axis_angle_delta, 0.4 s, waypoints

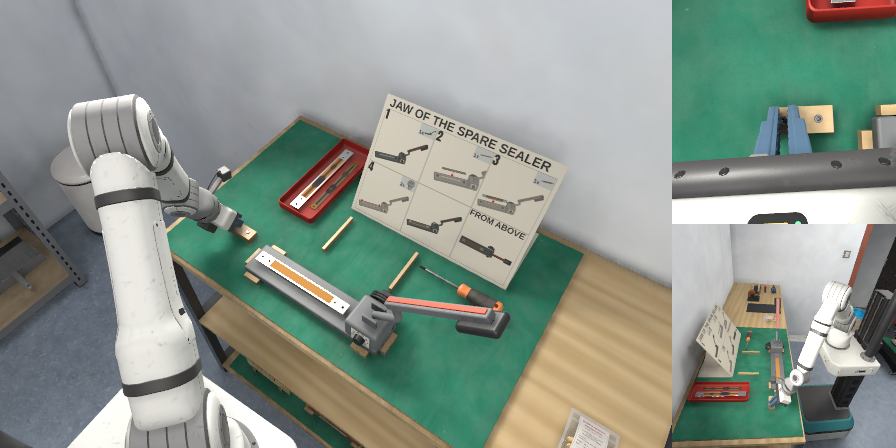R 516 358 45, 50 -2 -87, -2 -100 1, 7. Base. Camera 31 -288 978, 51 36 -78, 55 -84 -3

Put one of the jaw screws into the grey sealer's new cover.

position: -0.9 -1.7 2.5; rotation: 0.03 -0.02 -1.00 1.5; gripper: 0.5
